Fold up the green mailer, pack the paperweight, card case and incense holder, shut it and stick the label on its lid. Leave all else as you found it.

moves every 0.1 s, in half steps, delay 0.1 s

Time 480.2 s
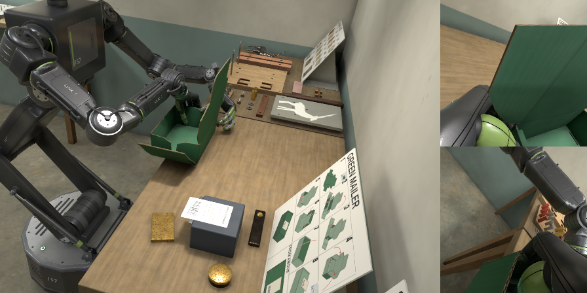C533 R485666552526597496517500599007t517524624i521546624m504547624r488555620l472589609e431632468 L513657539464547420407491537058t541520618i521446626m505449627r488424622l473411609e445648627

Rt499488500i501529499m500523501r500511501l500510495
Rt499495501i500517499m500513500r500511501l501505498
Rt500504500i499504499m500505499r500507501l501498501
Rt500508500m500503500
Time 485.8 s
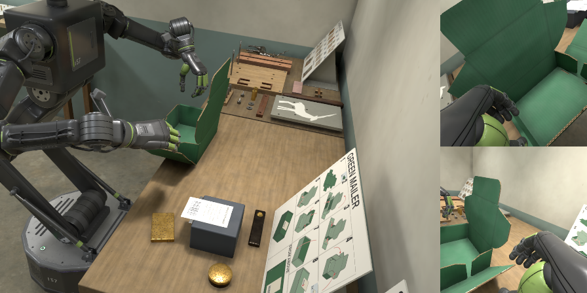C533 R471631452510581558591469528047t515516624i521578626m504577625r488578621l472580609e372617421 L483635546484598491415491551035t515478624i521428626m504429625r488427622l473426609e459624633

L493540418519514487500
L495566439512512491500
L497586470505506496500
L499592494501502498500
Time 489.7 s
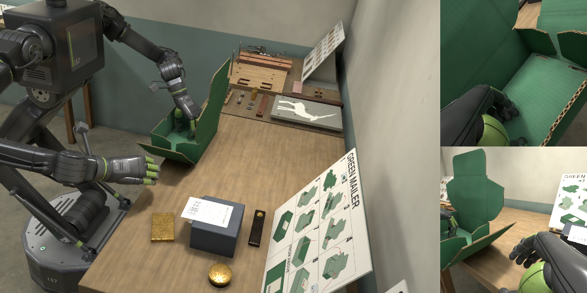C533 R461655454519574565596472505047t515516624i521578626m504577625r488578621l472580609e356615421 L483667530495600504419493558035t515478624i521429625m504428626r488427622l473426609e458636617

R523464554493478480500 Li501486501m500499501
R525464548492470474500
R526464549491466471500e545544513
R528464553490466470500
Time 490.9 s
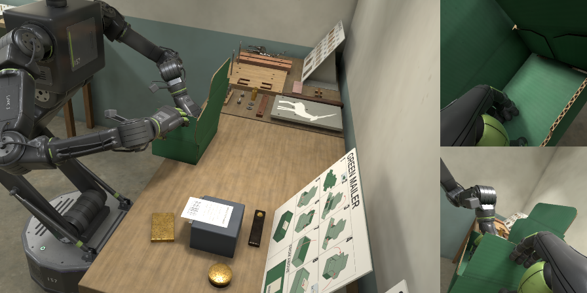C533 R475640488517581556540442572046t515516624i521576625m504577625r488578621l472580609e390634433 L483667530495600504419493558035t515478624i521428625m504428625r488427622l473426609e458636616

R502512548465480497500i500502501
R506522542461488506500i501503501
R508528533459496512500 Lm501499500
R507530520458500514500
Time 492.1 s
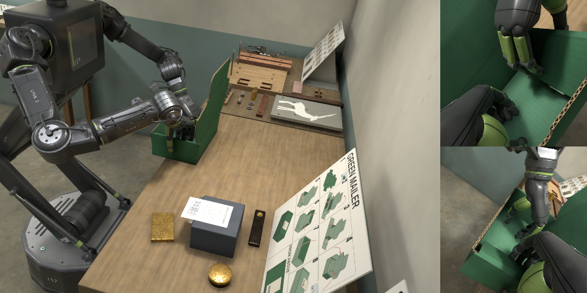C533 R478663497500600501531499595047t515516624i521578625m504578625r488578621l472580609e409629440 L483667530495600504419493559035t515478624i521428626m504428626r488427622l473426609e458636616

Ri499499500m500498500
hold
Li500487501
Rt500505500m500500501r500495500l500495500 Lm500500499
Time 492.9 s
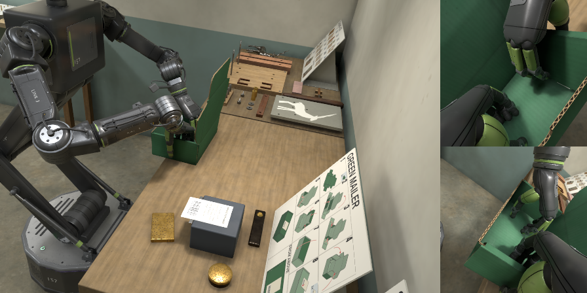C533 R478665496499600498530502595042t516521624i521577625m504578625r488575622l472574609e409629440 L483667530494600504419493559035t515478624i521428625m504428625r488427622l473426609e458636617

R499502494494498501500t499503500l500495500 Li500488501
R499502494494500501500t499503500l500495500
R499504494493500502500t500503500l501495500 Lm500500501
R499504494493498502500t500503500l501500500
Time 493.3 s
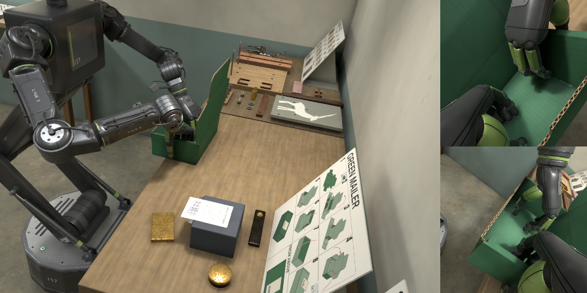C533 R478666494498600493530507595038t515525624i521577625m504579625r488576622l472568609e410628440 L483667530494600504419493559035t515478624i521428625m504428625r488427622l473426609e458636617

R499502494496498502500t500503500
R501502496496498502500t500503500
R500502497t500503500
Rt501509497i500494499m500497499r500498500l500505500
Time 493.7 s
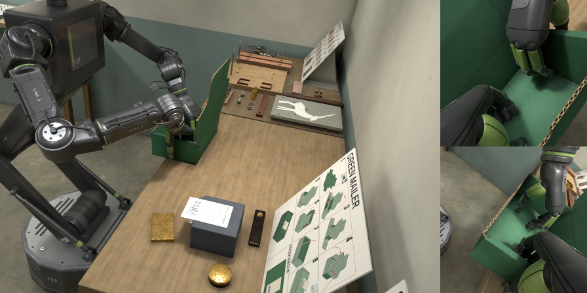C533 R478666493497599490528510595035t515528624i521577625m504579625r488576622l473570609e411628440 L483667530495600504419493559035t515478624i521428625m504429625r488427622l473426609e458636617

Rt502520493i500487498m500493499r500497499
Rt503528488i500482496m500491498r500495499 Li500489502m500499500
Rt503524490r500495499l500499500
Rt503525490i500483496m500492498l500499500
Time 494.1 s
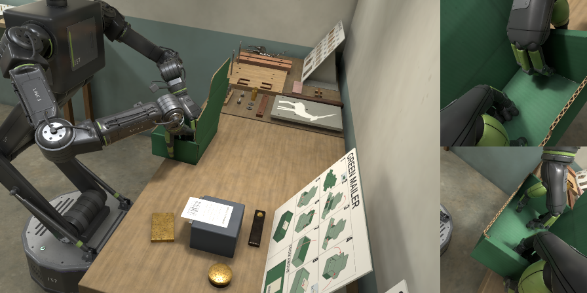C533 R478667493497599490528510595023t516535622i521573625m504574624r488573621l473574609e411628440 L483667530495600504419493559035t515478624i521428625m504428625r488427622l473426609e458636616

R500498500506500499500i500483497r500496500
R501498498511500495500t502524490m500494499r500496500l500499500
R500496500514500495500t502523490i499485496m500494499
R500494500512500497500t502522490i499485496m500494499r500497500 L495518506
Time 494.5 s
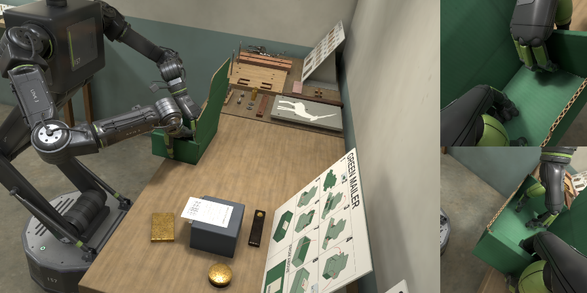C533 R477667491499600496528504596011t516541621i521567625m504568624r488569621l473573609e408629438 L483667529495600504419493558035t515478624i521429625m504428625r488427622l473426609e458636616

R502496504510500497500t502521490m500494499r500497500l500499500 L496500505i501487502
R506494505504500498500t503521490i500486496r500497500 L501482506
R523494502500496500500t503518491m500496499r500497500 L517480497
R539496491500494500500t502518492i499486496m501495499r500497499l500499500 L533486492i500505499
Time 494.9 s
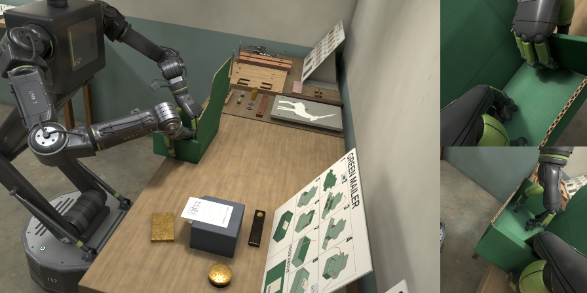C533 R479667491500600500528500596004t516546620i521564624m504565624r488566621l473572609e407629438 L484665530493600506419491558041t515478624i521417627m504428625r488427622l473426609e459635616

R545496489500494500500i499485495r500496499 L540496490i500511498
R545498489498494499500m500494498l500499500 L537498490i500510498
R528498493t503520490m500494498l500499500 L522496494
hold
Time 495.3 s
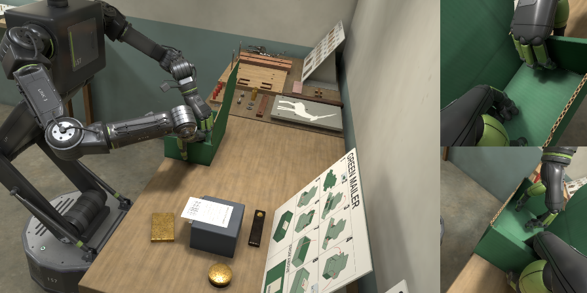C533 R489667489499600500523500597004t516545621i521564625m504565624r487565621l473571609e416627444 L493664527492599506419490558036t515478624i521427625m504428625r488427622l473426609e461632612

R499496502
hold
R499498502i500484494m500494498l500498500
hold
L499500504
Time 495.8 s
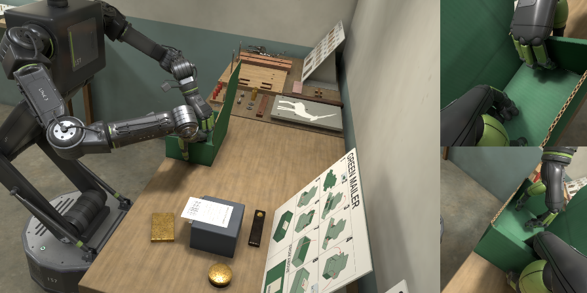C533 R489667489500600500523500597004t516545621i521564625m504565624r487565621l473569609e416627444 L493664527493600506419490558036t515478624i521428625m504428625r488427622l473426609e461632612

R497498500
Rt502519490r501496499l500498500 L498498503
hold
hold
Rt502519491l500498499 B501500500
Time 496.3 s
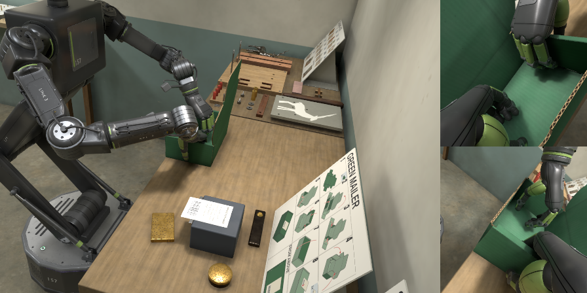C533 R489667489500600500523500597004t516545621i522564625m504565624r488565621l473567610e416627444 L493664528493600506419490558036t515478624i521428625m504428625r488427622l473426609e461632612

B508500500
B520500500
R504502501 B532500501
B540500501
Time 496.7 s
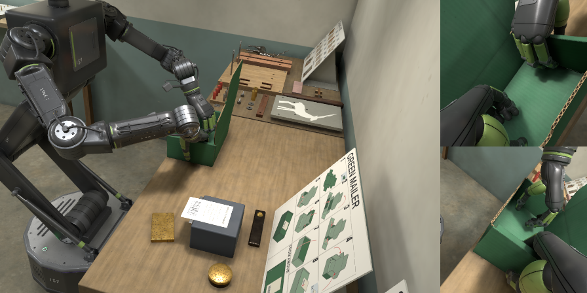C533 R491666488500600500523500597004t516545621i522564624m504565624r488565621l473566609e420627443 L495663527493600506419491558036t515478624i521428625m504428625r488427622l473426609e465632611

B544500501
B541500500
B532500500
B520500500
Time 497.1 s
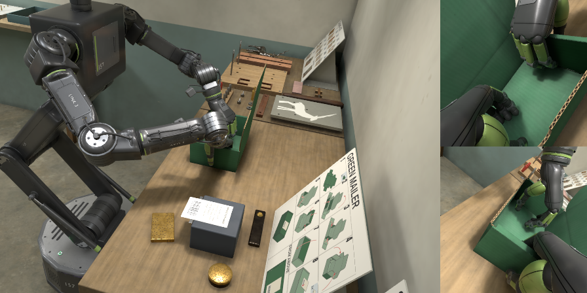C533 R513667483499600500523500597004t516545621i522564624m504564624r488565621l473565609e440627438 L517665522492599506419490558036t515478624i521428625m504428625r488427622l473426609e485632607

hold
hold
Rm500494498r500495498
hold
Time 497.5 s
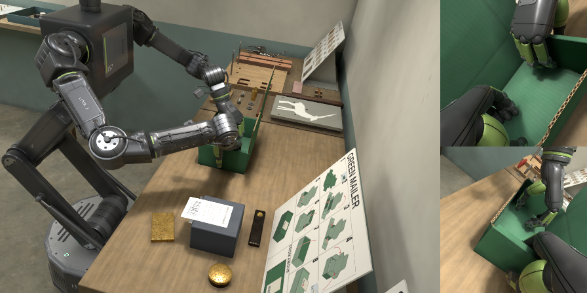C533 R515667483500600500523500597004t516545621i522564625m504564624r488564621l473565609e442628437 L518664522493600506419491558036t515478624i521428625m504428625r488427622l473426609e487632607

hold
hold
hold
hold
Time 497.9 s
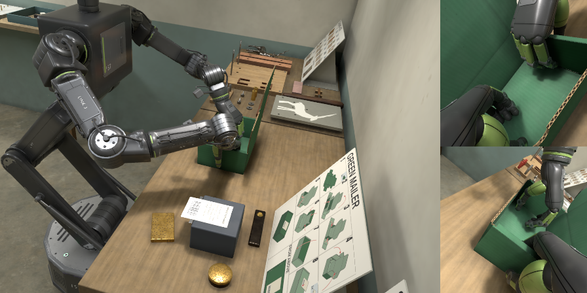C533 R515667483500600500523500597004t516545621i522564624m504564624r488564621l473565609e442627438 L519664522492600506419490558036t515478624i521428625m504428625r488427622l473426609e487632606

hold
hold
Rt501513495i499489497m500496499r500498499 L499480502
Rt500503499i500497500m500499500r500499500 L499460502
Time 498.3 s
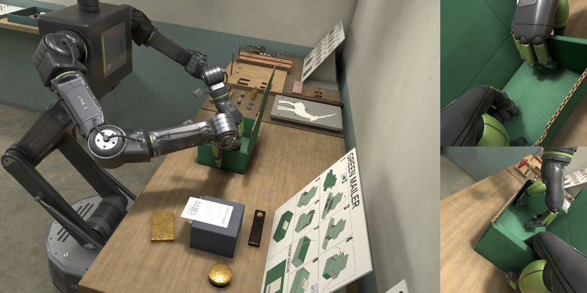C533 R515667483500600500523500597004t516545621i522564625m504564624r488564621l473565609e442628438 L519664522492600506419490558036t515478624i521428625m504428625r488427622l473426609e488632606

Rt500499500i500502500m500502500r500502500l500502500 L498448499
Rt500497500i500503500m500504500r500504500l500504500 L498444499
Rt500490501i500506500m500507500r500505500l500507500 L499438502
R498494503t499480502i500510500m500509501r500509500l500507500 L499434504
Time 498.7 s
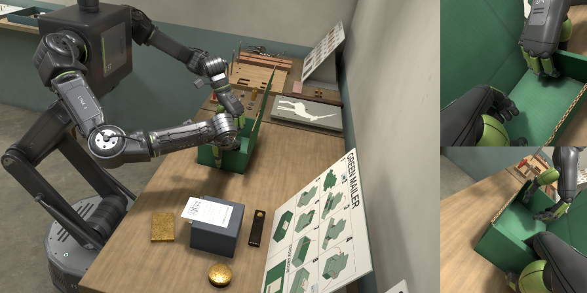C533 R515667483500600500523500597010t516542622i522567625m504567624r488567621l473568609e442628438 L519653522493600506419490558036t515478624i521428625m504428625r488427622l473426609e490627605

R495468506500502500500t499482502i500507500m500505501r500505501 L504440515494498501500
R494438508500506500500i500501500m500500501 L506452529489496505500
R493426510500506500500m500498500l499501501 L512466548482492507500
R493428510500506500500t500498500 L517476562478490509500
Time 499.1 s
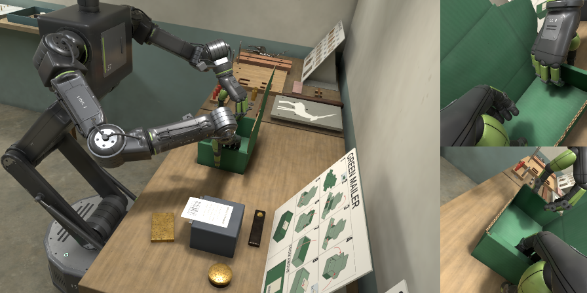C533 R515658484500600500526500597035t515523624i522574625m504573625r488573622l473574609e443624436 L520641526491600500418492556036t515478624i521428625m504428625r488427622l473426609e491624610

R494434505500506500500 L518480567477490508500
R494444495500504500500 L518480567477488508500
R497466478500502503500 L518480567476488509500e472502572
R499490467 L516480566476490509500
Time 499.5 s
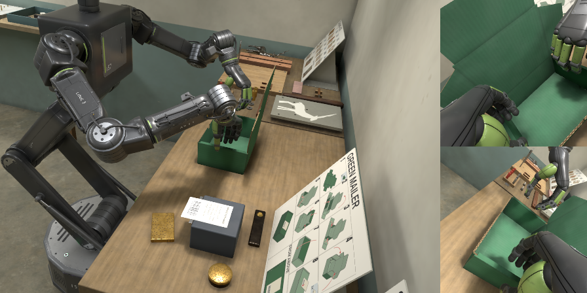C533 R514645483500600500529500596035t515522624i522573625m504572625r488573622l472575610e443620434 L524637539485597482414496550036t515478624i521428625m504428625r488427622l473426609e485626626

R499506477 L516480566477490508500
R499516492 L516482566477488508500
R498520499 L516482566477488508500
R499520502 L516482566477490508500
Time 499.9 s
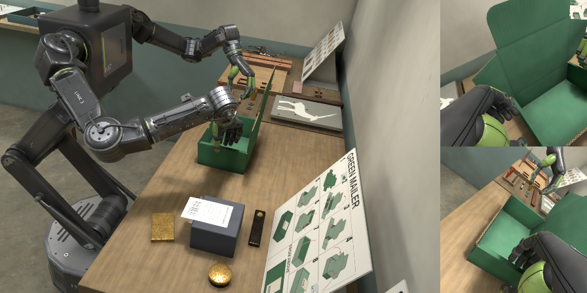C533 R514647479499600500530500596035t515522624i522573625m504572625r488573622l472575610e442620434 L527633551481592465410499544036t515478624i521428625m504428625r488427622l473426609e479627636

R497522500 L517482565477490508500
R497528498i499500500m500502502 L516484559478490509500
Rm500504503 L510490534486494505500
R496524495 L503496510496498502500
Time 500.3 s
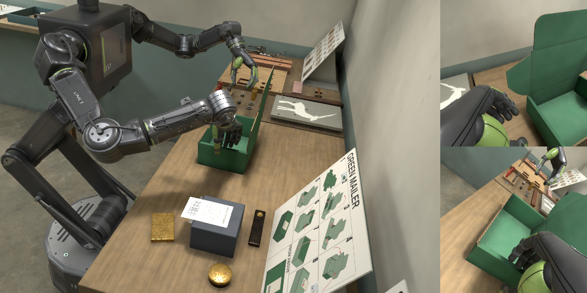C533 R514649480500600501529498596033t515522624i521572625m504567621r488573622l472575610e442622434 L531629566479582447407500537036t515478624i521428625m504428625r488427622l473426609e470627648

hold
Rm500508505
Rm500509506
Rm500510506
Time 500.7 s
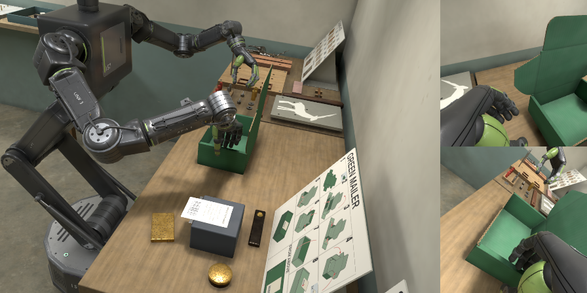C533 R514649480501600502529498596033t515522624i521573625m504567621r488573622l472575610e442622434 L531629566479582446407500537036t515478624i521428625m504428625r488427622l473426609e470627647

Rm499511507 L501498496
Rm499512507 L500498493
Rm499513507 L499498494
Rm499514508
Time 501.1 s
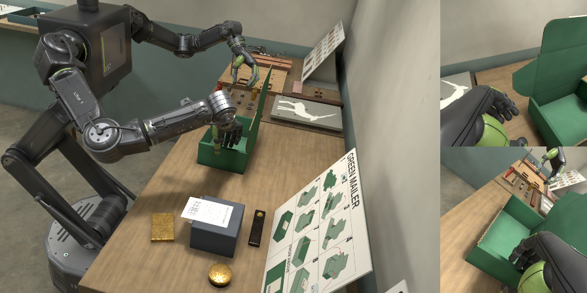C533 R514649480501600502529498596034t515522624i521573625m504568622r488573622l472575610e442622434 L531628566479582446407500537036t515478624i521428625m504428625r488427622l473426609e471627647

Rm499515508
Rm499515507
hold
Rm499515506
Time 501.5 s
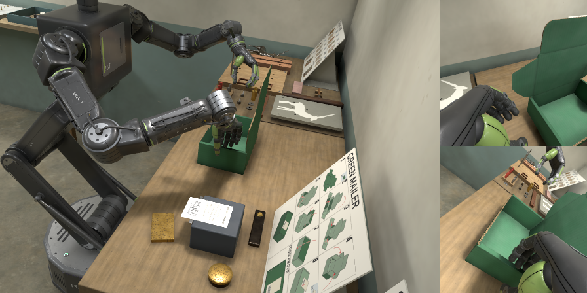C533 R514648480501600502530498596034t515522624i521573625m504570624r488573622l472575610e442622434 L531628566479582447407500537036t515478624i521428625m504428625r488427622l473426609e471627647

R495522496t500492500i500507500m499524505r500508500l500507500 Lt500508500i500493500m500493500r500492500l500493500
R495494496t500480500i500519500m499536502r500515501l500518498 Lt500520500i500481500m500483500r500482500l500481498
R496468492496504505500t500480500i500519500m499539501r500515500l500518497 Lt500521500i500480500m500482500r500481500l500481497
R493460472498518503500t500487500m500522497r500513499 Lm500486500r500487500
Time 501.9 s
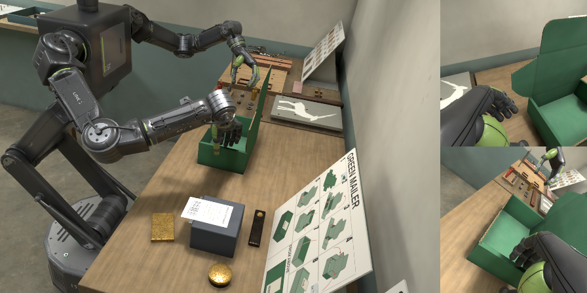C533 R514647479499600501530499595068t515509624i521586626m503596628r488584623l472588609e442620433 L531629566479582447407500537062t515491625i521414626m504416625r488414622l473412608e471627647

R485464447497534500500m501496498e463478463 Ll500496499
R480476433498542499500m501488500l500501500
R480484426500546500500m500488500
R483488425500546500500
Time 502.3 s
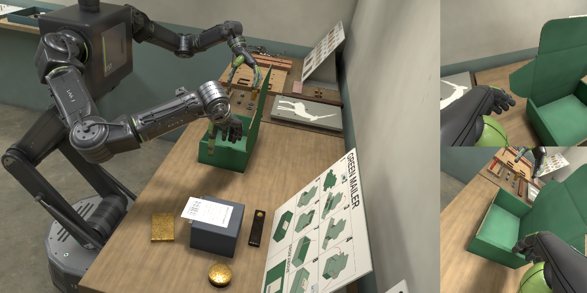C533 R511640467499600500554500584080t515500624i521593625m504598626r488593621l472595607e432617425 L531628566479582447407500537080t515501624i521406625m504406625r488406622l473404607e470626647

R486490425498546499500
R491492421498546499500
R497496413500546500500
R504498406501546498500
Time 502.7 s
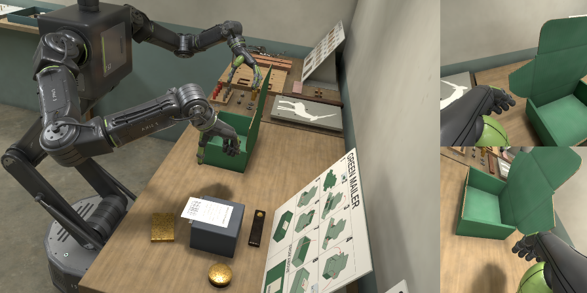C533 R509639452500600500577500564078t515500624i521593625m504594626r488594621l472595607e423615420 L531629566479582447407500537080t515501624i521406625m504406625r488406622l473404607e470626647

R509500403498546499500
R511500401498546499500
R511500401498546499500 L499500502
R511500401500546500500
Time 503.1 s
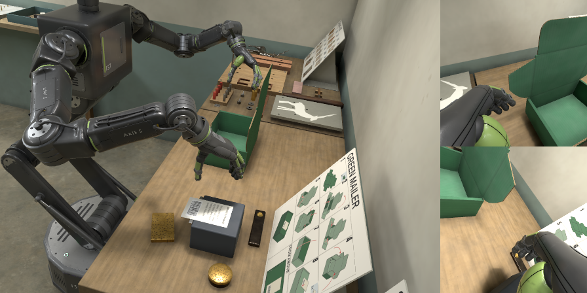C533 R511639428501600500596499528078t515500624i521593625m504594626r488594621l472595607e416612417 L531629565479582447407500537080t515501624i521406625m504406625r488406622l473404607e470626647

R511498401500546500500
R511500401498546499500e504488498
R511502404498544499500
R511504404498540499500
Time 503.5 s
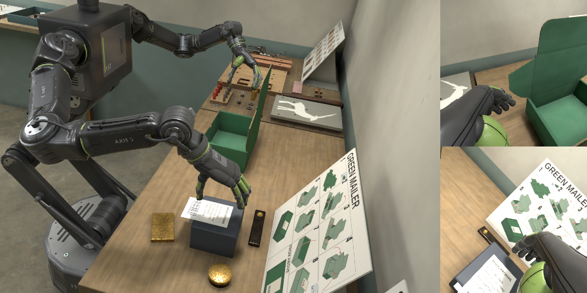C533 R513640406501600500600499493078t515500624i521593625m504594626r488594621l472595607e417610416 L531629566479582447407500537080t515501624i521406625m504406625r488406622l473404607e470627647

R511512404498534499500
R511530407498520499500
R510540418
R506526455
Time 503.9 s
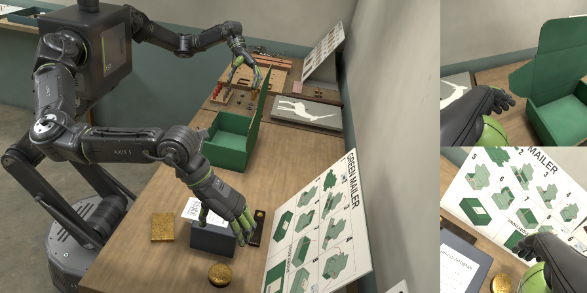C533 R516645384501600501596499473078t515500624i521593625m504594626r488594621l472595607e425610419 L531629565479582447407500537080t515501624i521406625m504406625r488406622l473404607e470627647

R501506488 L498498503
hold
hold
hold
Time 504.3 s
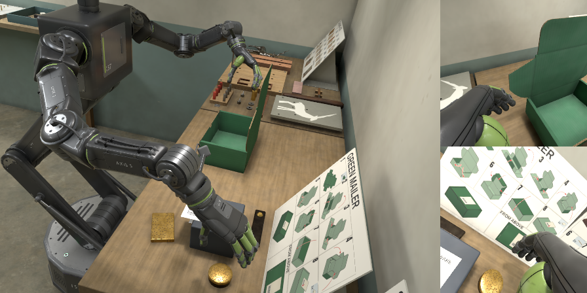C533 R516647380501600500596499473078t515500624i521593625m504594626r488594621l472595607e426610419 L531629566479582447407500537080t515501624i521406625m504406625r488406622l473404607e470627648

hold
L500498503
L499498504
hold
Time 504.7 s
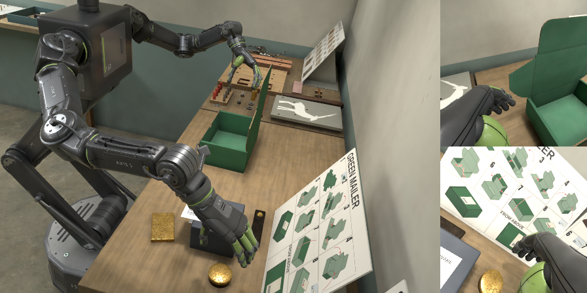C533 R516647381501600500596499474078t515500624i521593625m504594626r488594621l472595607e426610420 L532629566479582447407500537080t515501624i521406625m504406625r488406622l473404607e470627647

hold
R499502502
R494522501
R490544500500500497500
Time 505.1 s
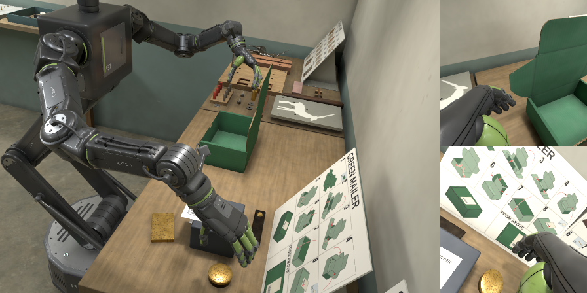C533 R516648381501600500596499474078t515500624i521593625m504594626r488594621l472595607e425611420 L531629566479582447407500537080t515501624i521406625m504406625r488406622l473404607e470626648

R493556500
R496560499
R499558502
R499550502
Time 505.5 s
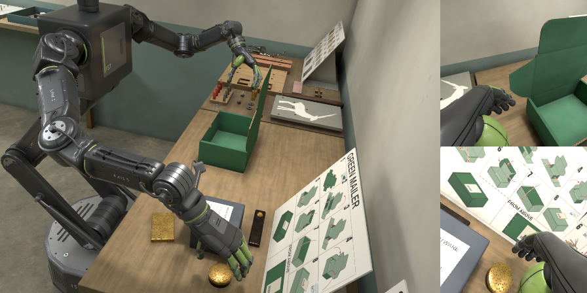C533 R515661380502600500596498474078t515500624i521593625m504593626r488594621l472595607e424616421 L531629566479582447407500537080t515501624i521406625m504406625r488406622l473404607e470627648

R499532502
R498516503
R498510503
R499508502
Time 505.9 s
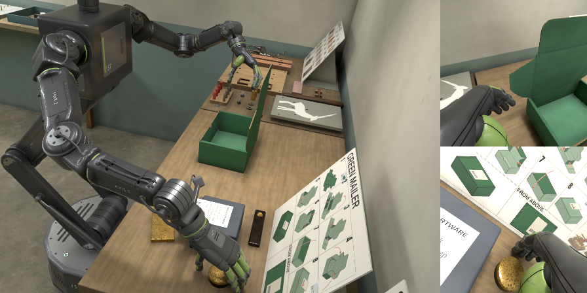C533 R515668380502600499596498474078t515500624i521593625m504593626r488594621l472595607e424618422 L532629566479582447407500537080t515501624i521406625m504406625r488406622l473404607e470626648

R499504502
hold
Rt500501500
hold
Rt500506500i500494500m500495500r500494500l500491502
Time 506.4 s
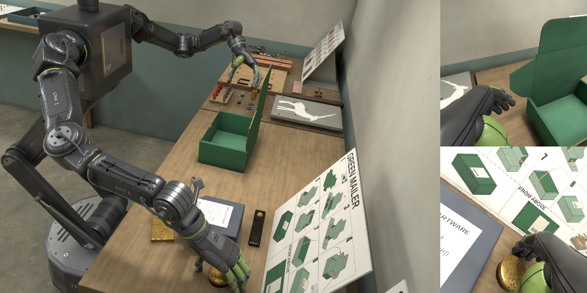C533 R515669380502600500596498474079t515499624i521593625m504593626r488594621l472595607e425619422 L532629566479582447407500537080t515501624i521406625m504406625r488406622l473404607e470627648

Rl500490502
Rt500507500i500495500m500495500r500495500l500491501
Rt500507500i500495500m500495499r500495500l500494500
Rt500507500i500495500m500495499r500495500l500494500
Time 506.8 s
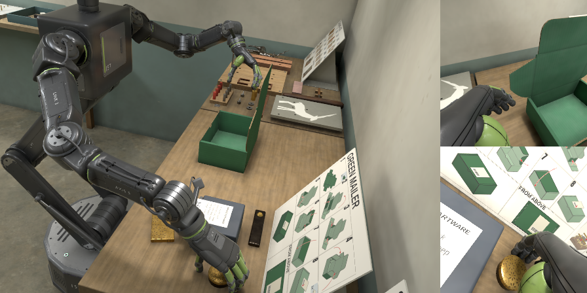C533 R515669380502600500596498474070t515502624i521587625m504588626r488587621l472584609e425619422 L531629566479582447407500537080t515501624i521406625m504406625r488406622l473404607e470627648

Rt500507500i500495500m500495500r500495500l500494500
Rt500507500i500495500m500495500r500495500l500494500
Rt500508500i500495500m500495500r500495500l500494500
Ri501500500m500495500r500495500l500494500
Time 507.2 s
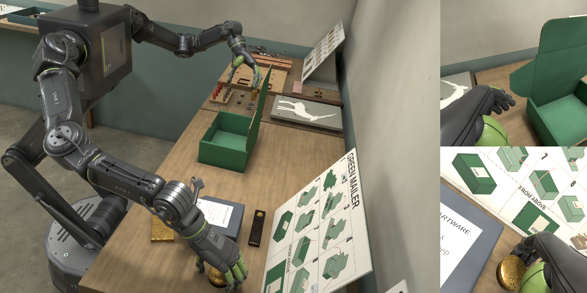C533 R515669380502600500596498474060t514506624i521581625m504581625r488581621l472576609e425619422 L532629566479582447407500537080t515501624i521406625m504406625r488406622l473404607e470627648

Rt501508501m500495500r500495500l500495500
Ri500501500m500501500r500495500l500495500
Rt501507500m500501500r500495500l500495500
Rr500495500l500495500
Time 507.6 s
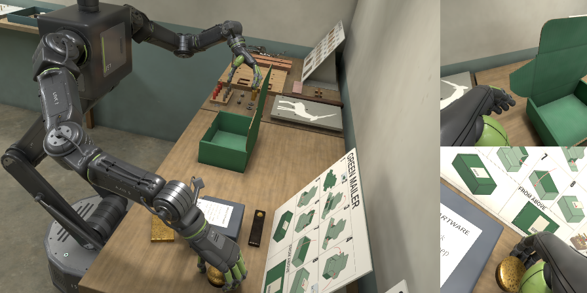C533 R515669380502600500596498474055t515510624i521581625m504580625r488573621l472568609e425619422 L531629566479582447407500537080t515501624i521406625m504406625r488406622l473404607e470627648

Rt500506500r500495500l500495500
Rt500506500r500495500l500495500
Rt500506500r500495500l500495500
Rt500507500r500501500l500495500
